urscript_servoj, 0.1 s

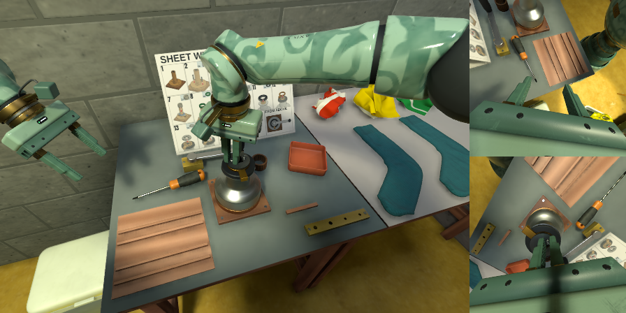R joints 116 -2 -110 71 -96 91 -126, 523 49 940, 0 0 -100, 23 97 0, 10. L joints 126 71 -124 93 -73 90 -116, 465 346 952, -10 -57 -82, -98 17 0, 63. Torso joints 259. Base. Head 6 46. Camera 180 8 1295, 69 7 -72, 10 -100 0
servoj([2.0206, -0.0387, -1.9178, 1.2414, -1.6772, 1.5929, -2.1952]) # right
rq_move(233) # right
servoj([2.1925, 1.2421, -2.1672, 1.6258, -1.2806, 1.5745, -2.0253]) # left
rq_move(109) # left
set_torso([0.259])
set_base([0.000, 0.000, 0.0000])
set_head([0.0996, 0.7969])

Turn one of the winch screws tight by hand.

servoj([2.0029, -0.0329, -1.8929, 1.2407, -1.7108, 1.6158, -1.7368]) # right
rq_move(255) # right
set_base([0.000, 0.000, -0.0001])
set_head([0.1021, 0.7975])
